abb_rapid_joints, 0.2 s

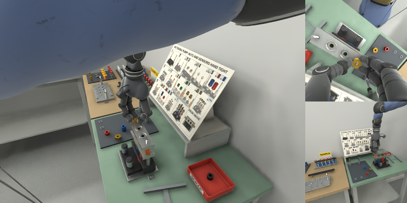R joints 118 49 -117 127 -72 12 66, 608 -244 1021, -1 6 -100, -17 98 6, 15, tips 0 -20 176, 15 18 178, -15 17 177. Torso joints 705. Camera 284 -696 1435, 57 63 -53, 73 -68 -2
MoveAbsJ [117.8,49.0,-116.7,127.0,-72.4,12.3,66.0], vmax, fine, tool0;
g_MoveTo 14.9;
Set_thumb [0.0,-20.0,175.7];
Set_index [15.2,17.5,177.6];
Set_middle [-15.2,17.3,177.3];
Set_torso [705.1];

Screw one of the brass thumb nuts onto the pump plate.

MoveAbsJ [117.4,49.6,-115.8,128.1,-72.7,10.8,89.0], vmax, fine, tool0;
g_MoveTo 0.2;
Set_thumb [0.0,-7.5,170.9];
Set_index [15.2,7.1,174.0];
Set_middle [-15.2,7.6,173.7];
